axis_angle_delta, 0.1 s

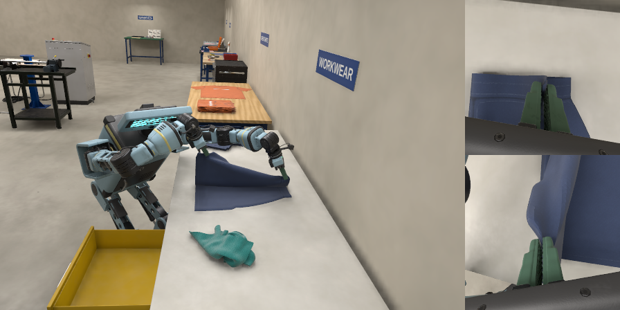R 510 88 1009, 0 55 -83, 84 -45 -29, 4. L 799 365 889, 38 27 -88, 58 -82 0, 6. Base. Camera 1514 -942 1614, -58 71 -39, 76 65 5

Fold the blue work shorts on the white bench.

right position: 1.6 -1.8 -1.3; rotation: -0.13 0.28 -0.95 2.3; gripper: 0.0
left position: 0.2 -0.2 -0.3; rotation: 0.75 -0.66 -0.10 0.1; gripper: 0.7
base: 0.0 0.0 0.0
